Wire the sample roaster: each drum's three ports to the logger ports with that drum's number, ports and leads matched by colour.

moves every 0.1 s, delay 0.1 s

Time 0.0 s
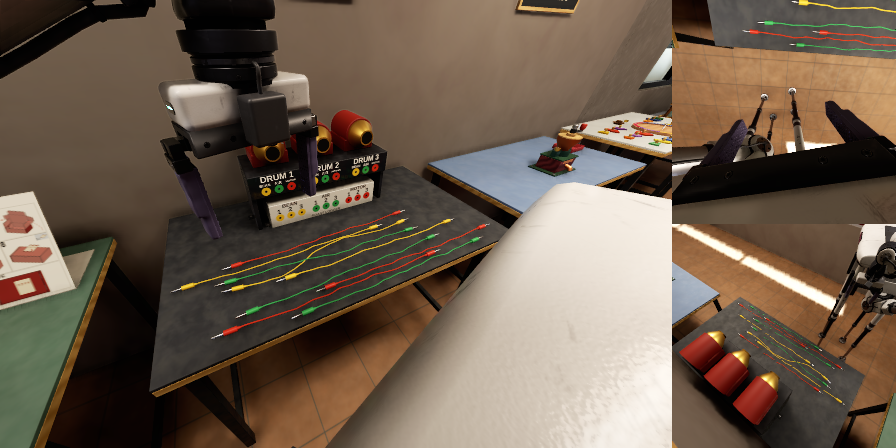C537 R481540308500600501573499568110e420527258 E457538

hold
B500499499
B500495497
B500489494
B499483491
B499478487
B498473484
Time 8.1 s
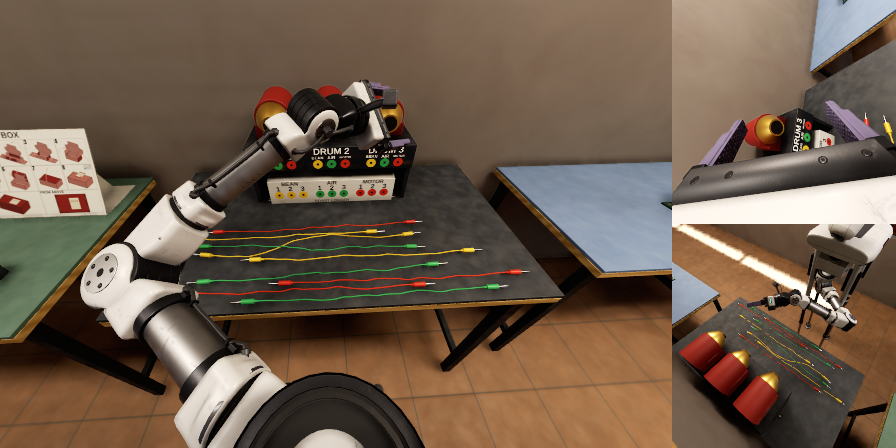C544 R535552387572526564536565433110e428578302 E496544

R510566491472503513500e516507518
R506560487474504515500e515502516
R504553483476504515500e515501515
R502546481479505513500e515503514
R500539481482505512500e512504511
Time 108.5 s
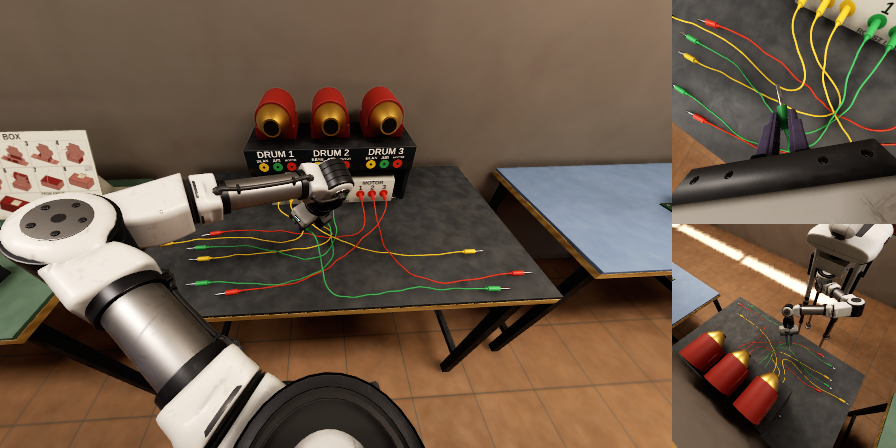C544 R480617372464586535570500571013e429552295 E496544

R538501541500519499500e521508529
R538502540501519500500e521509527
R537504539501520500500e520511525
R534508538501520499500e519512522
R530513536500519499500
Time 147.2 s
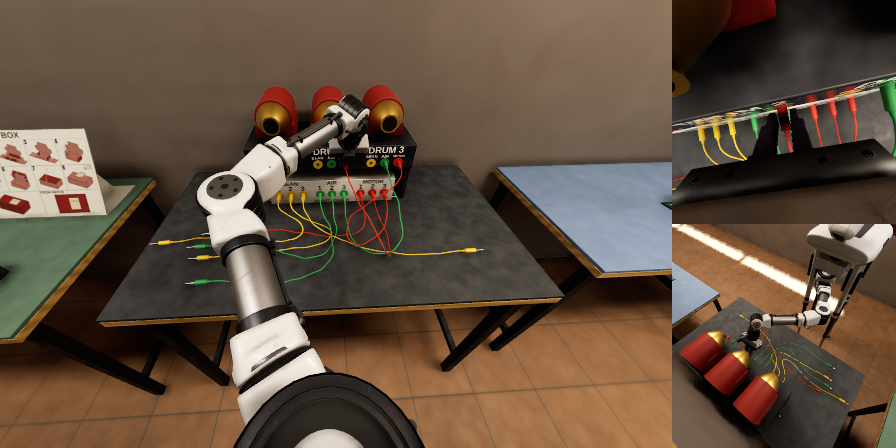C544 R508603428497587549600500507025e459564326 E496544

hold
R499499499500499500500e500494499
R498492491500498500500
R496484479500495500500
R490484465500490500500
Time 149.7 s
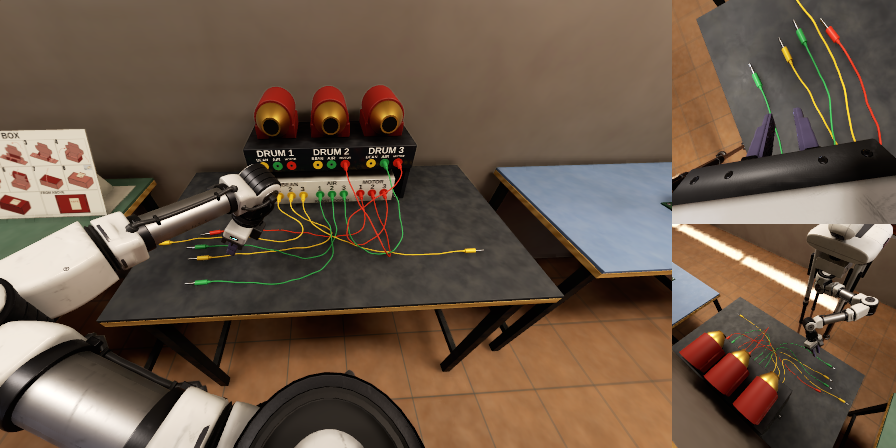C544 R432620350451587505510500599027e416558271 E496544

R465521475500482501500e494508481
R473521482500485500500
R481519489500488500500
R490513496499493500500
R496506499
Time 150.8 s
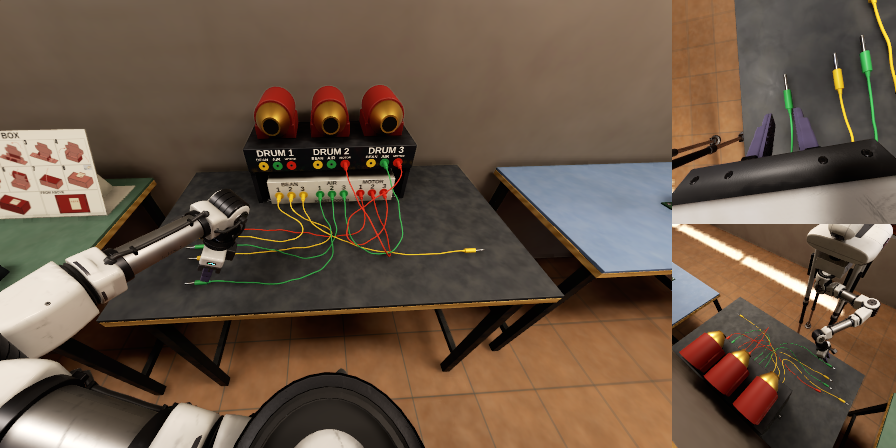C544 R415633340451587491483501599027e413565262 E496544

R487519501501503500500e498507495
R489517500
R491514500500501500500
R494511500
R496507500
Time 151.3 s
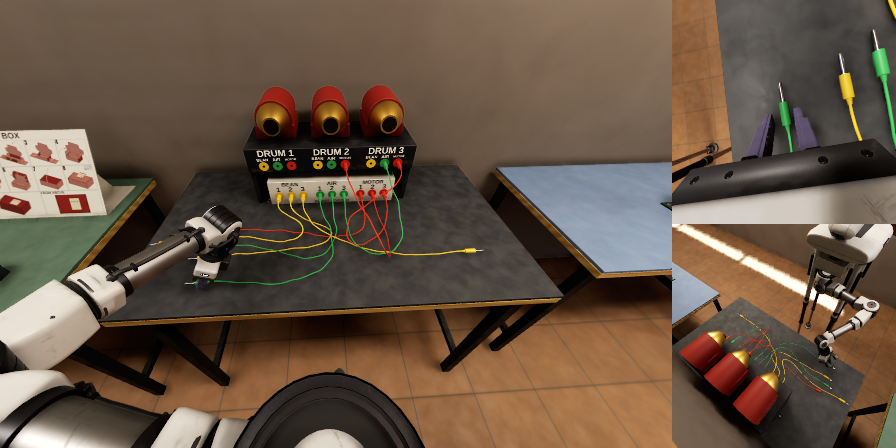C544 R409643341450587494488500599027e412570261 E496544

R498504499
hold
hold
R498504499499500500473
hold
hold
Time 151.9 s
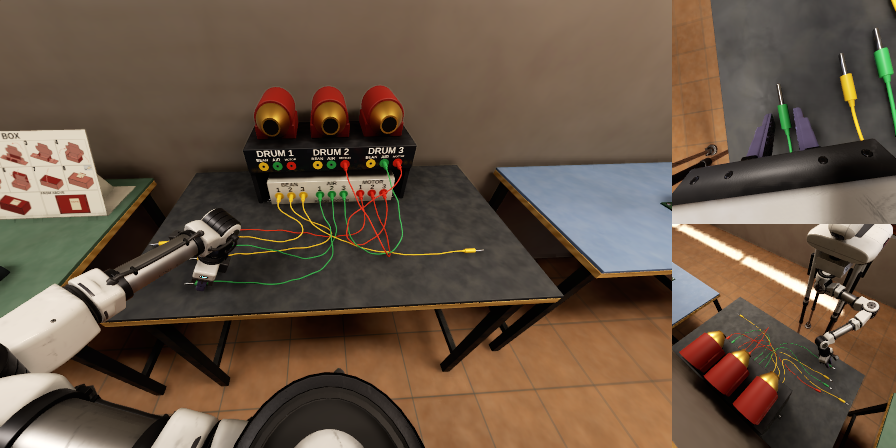C544 R408644341450587495489500599027e411571260 E496544

hold
hold
R499504497499499500500
hold
hold
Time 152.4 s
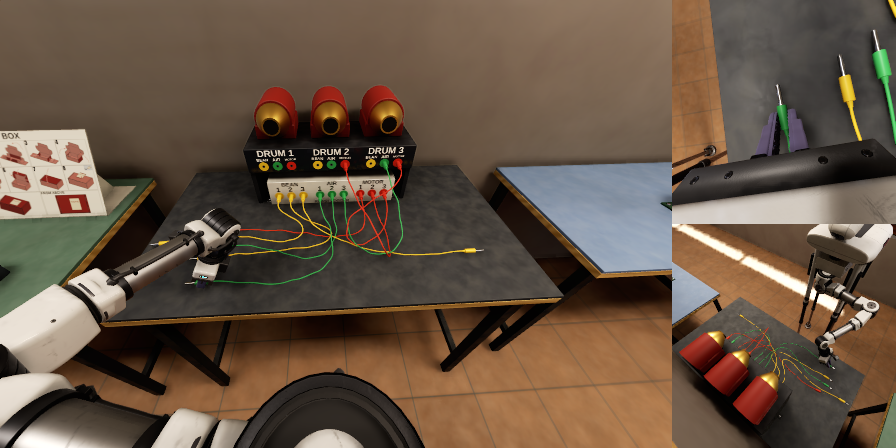C544 R408644341450587495489499599013e411571260 E496544

R502497498499501500500
R506486499499503500500
R509472502499508500500e502481496
R510463503500513500500e503474491
R510462505500517500500
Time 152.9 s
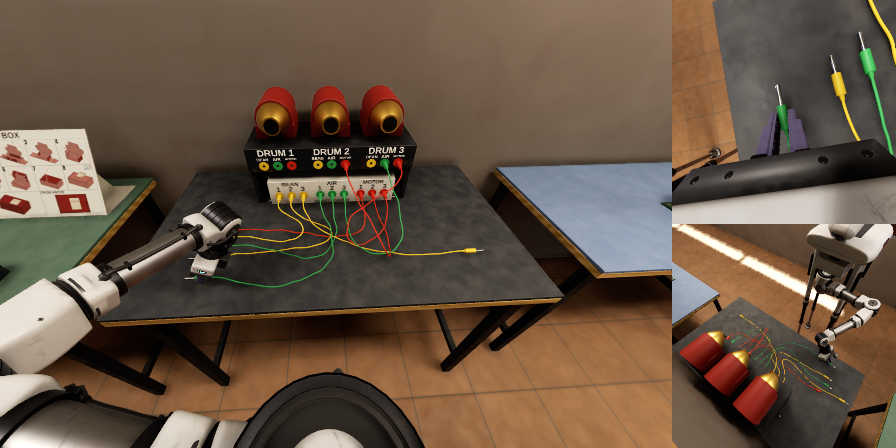C544 R410636341450586498496500600013e412567259 E496544

R510464507500519499500
R512468512500520499500
R514473516500520500500
R517477522500519500500e503488504
R520480525500519500500e504490510
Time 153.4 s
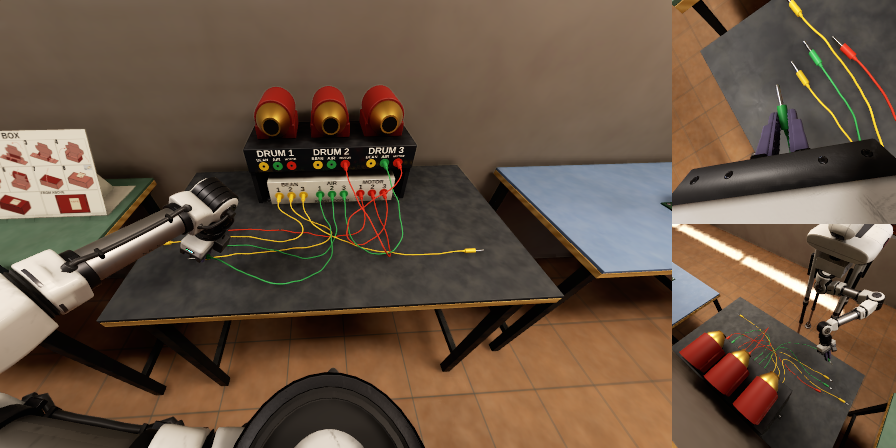C544 R417619347452587515531500595013e413558254 E496544

R522482528500520500500e503494512
R522485530500520500500e503498516
R524486532500520499500e503498517
R524487532500520499500e503499517
R525487532501520500500e504500519
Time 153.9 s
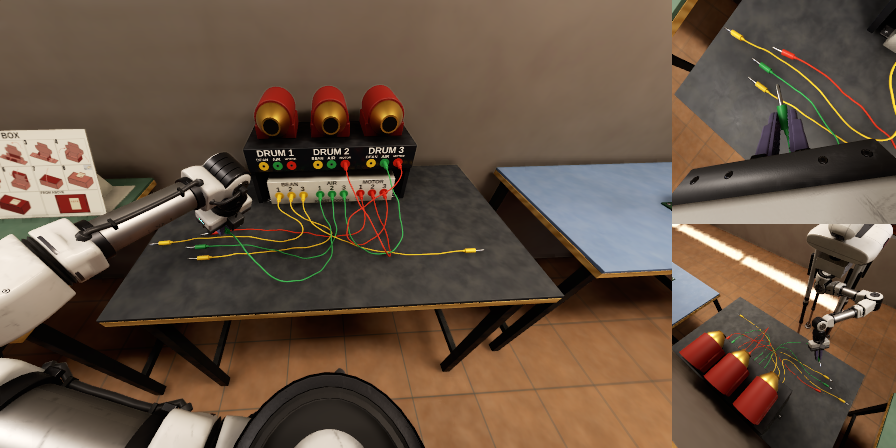C544 R429611362461587530562501579013e415555261 E496544

R525487532501519500500e504501520
R524488532500519500500e505502522
R524488533500520499500e505502521
R524489532501520499500
R523489532501520500500
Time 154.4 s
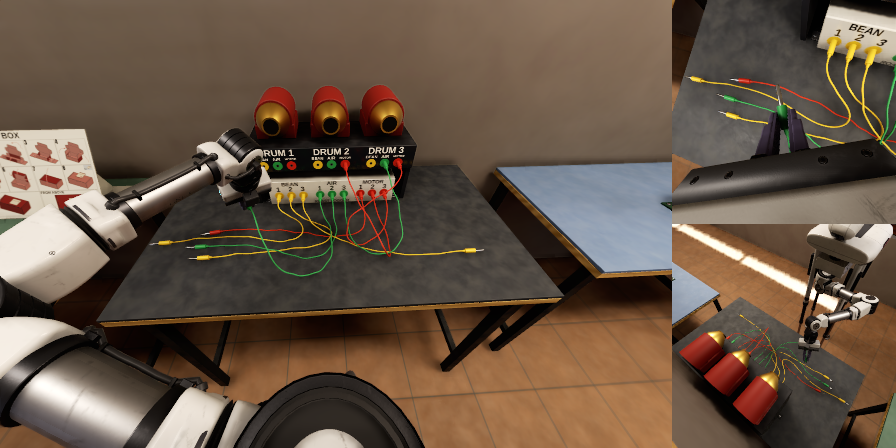C544 R441604379474587542585500552013e417555272 E496544

R522492533500520500500
R520495535500520500500e508507525
R516501535501519500500e508510524
R511504536501518500500e508513523
R507506534500515499500e509513523
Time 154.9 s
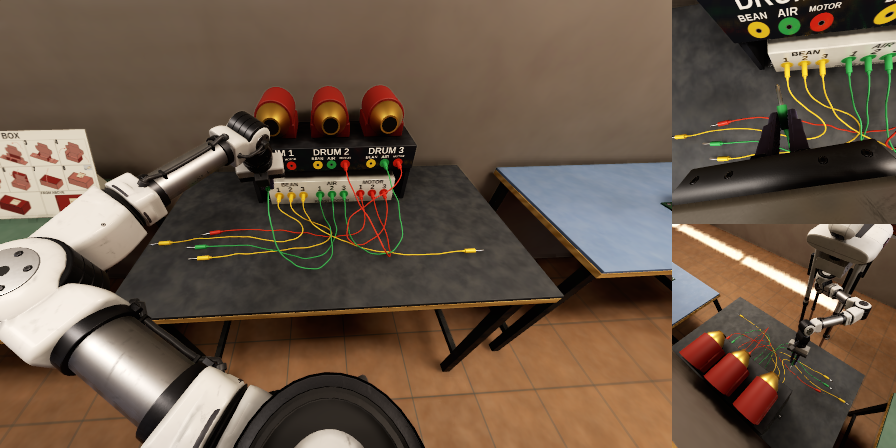C544 R451602397490587549598500519013e421559284 E496544

R504505531500510500500
R502503525501505500500
R500501518501502500500
R499500512
R499499508
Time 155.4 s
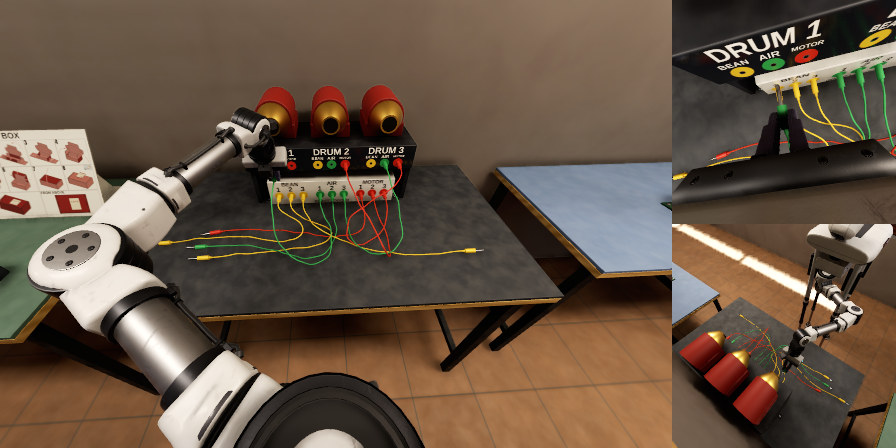C544 R452604410497587550600500506013e426564295 E496544

R500500505
R500500503
hold
hold
hold
R499501505
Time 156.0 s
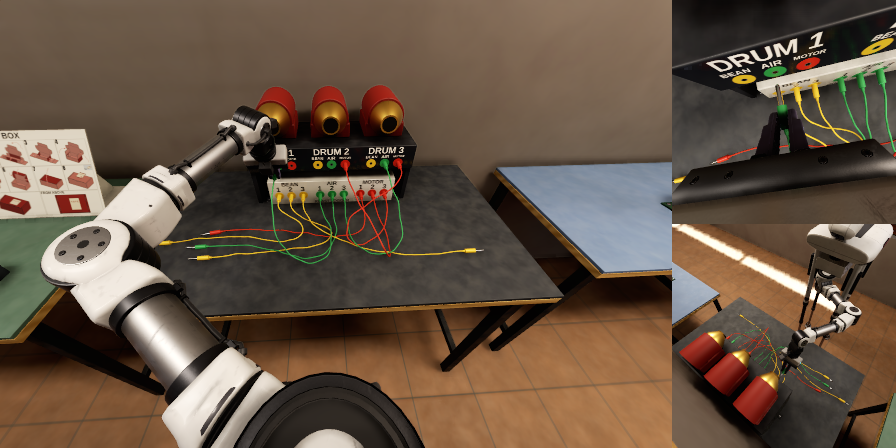C544 R452604412497587550600500507013e427564297 E496544

R499501510
R500502512
R500501511
R499500511e507498509
R500499512
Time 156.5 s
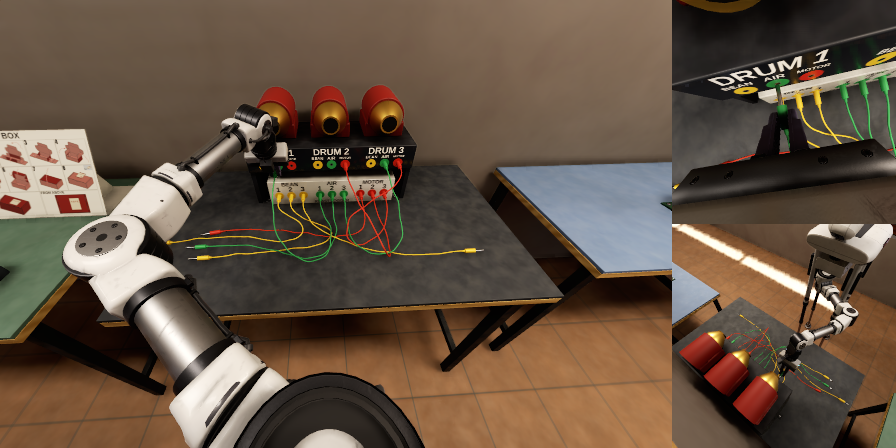C544 R452604417497587550600500507013e429565301 E496544

R499499514
R499499516
R498499518
R498499519
R498499520
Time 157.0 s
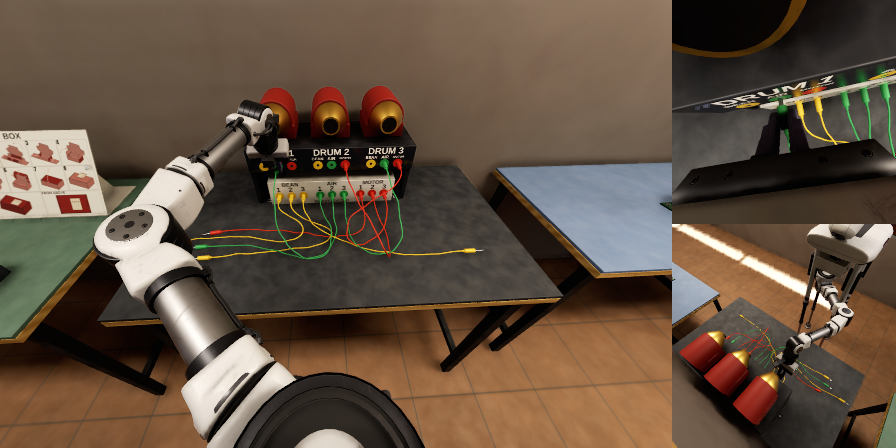C543 R451604423497588547600500506013e434566307 E496544

hold
R499499504
R500499499
R500499498
hold
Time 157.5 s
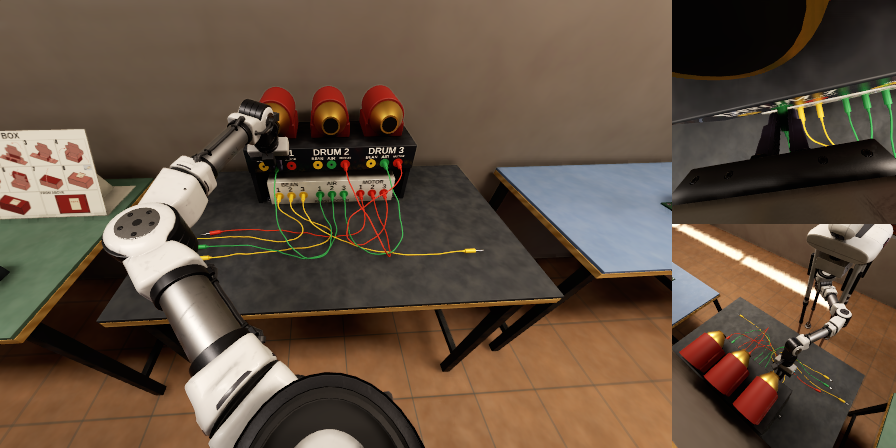C544 R451604424497587549600500507013e435566308 E496544

hold
R500499499500501500514
hold
hold
R500499498
R500499498501500500500
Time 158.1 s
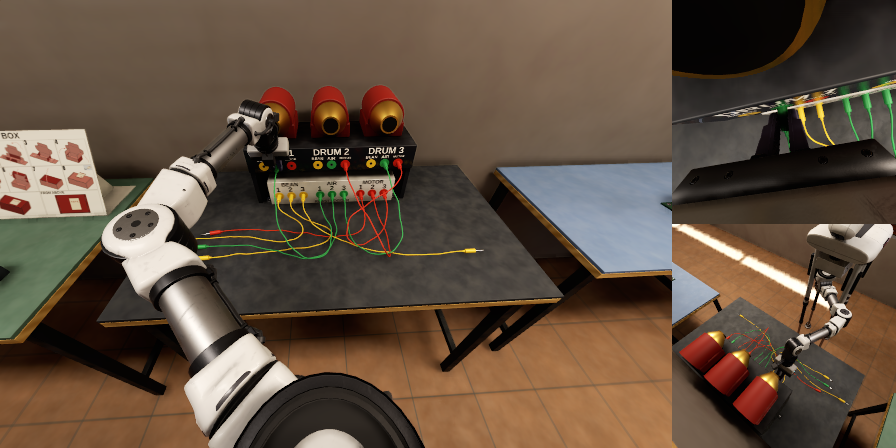C544 R451605425497587549600500506015e435566308 E496544

hold
R501499499
R504492491500501500500e496491494
R508484481500503500500
R516483469500508500500
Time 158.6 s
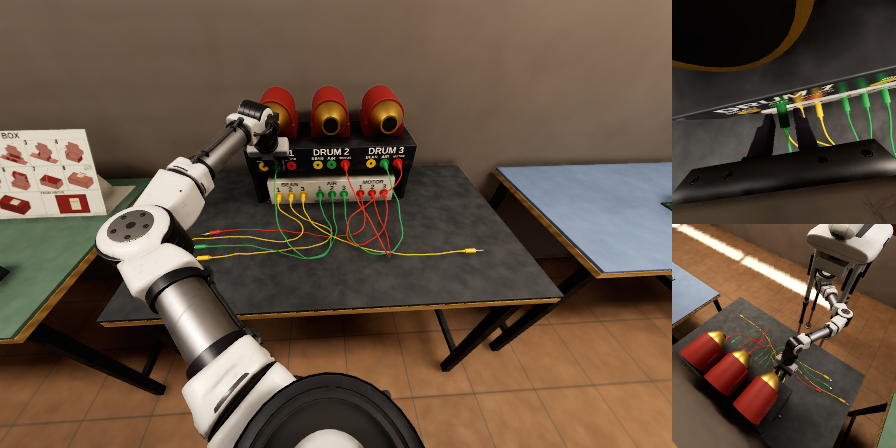C544 R452603423497587550600500506027e434565306 E496544

R527487461500512500500
R536493460499515500500e483497475
R543496462499516500500e488497481
R549498468499517499500e494498490
R553498473499517499500e499500498
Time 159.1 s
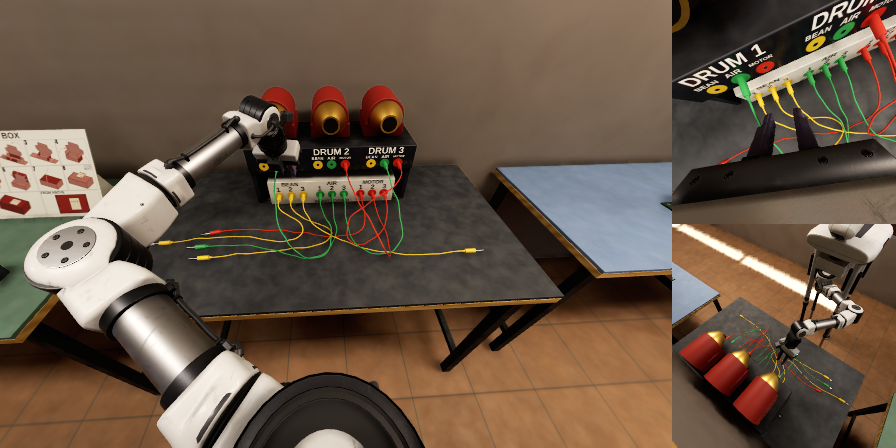C544 R467597405507587550599501485027e426562295 E496544

R556499479500517500500e504502507
R557500482500516500500e507501511
R557500484500516499500e510501515
R557500485499516499500e512501517
R556500486499516500500e515500520
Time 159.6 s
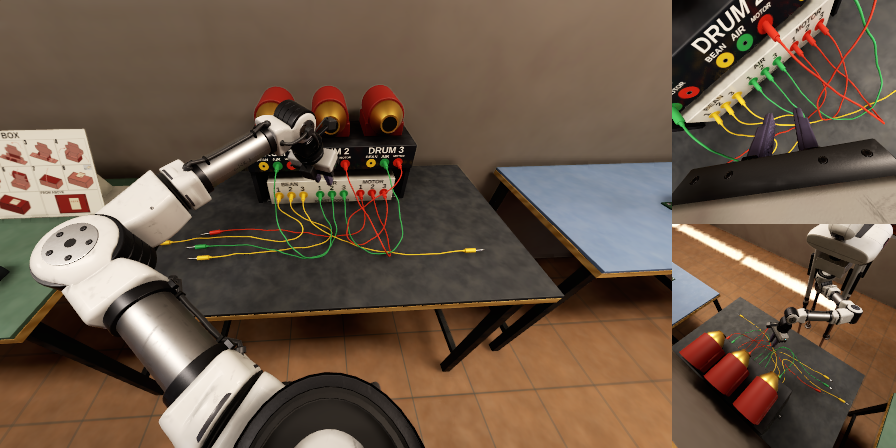C544 R495596394521587545590500457027e428562297 E496544

R557501485500515500500e517502522
R557502485500515500500e518502522
R556504485500516499500e520502522
R555507486500516499500e522504523
R555510486500516500500e524507524
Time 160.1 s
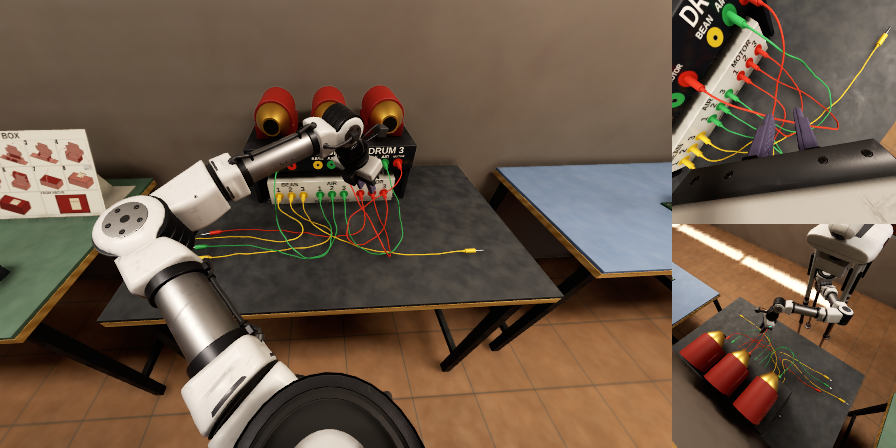C544 R525597387533587537575500434027e437562309 E496544

R555513485500516500500e524508523
R554516485500516500500e526510523
R552519485500516499500e527512522
R551522486500516499500e530513522
R550524486500515500500e531515521
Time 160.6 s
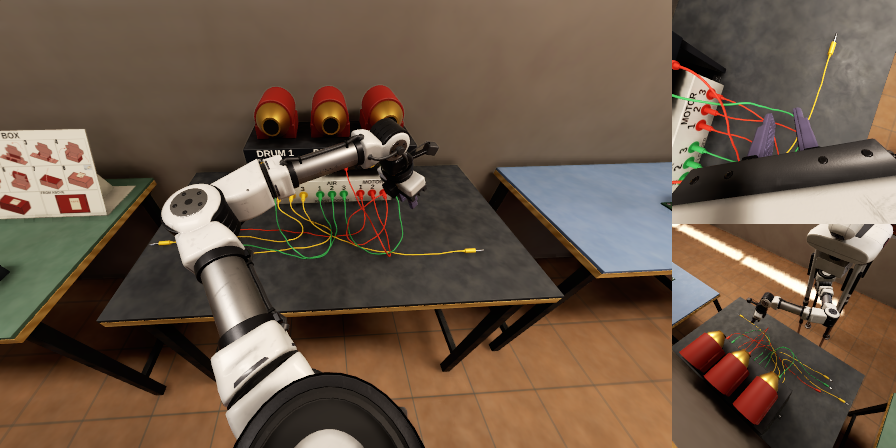C544 R553605379542587526553500415027e450567321 E496544

R549525486500515500500e533516520
R549526486500516500500e533518518
R548527487500516499500e536519517
R546529488500515499500e537518515
R542529490500514500500e535519512
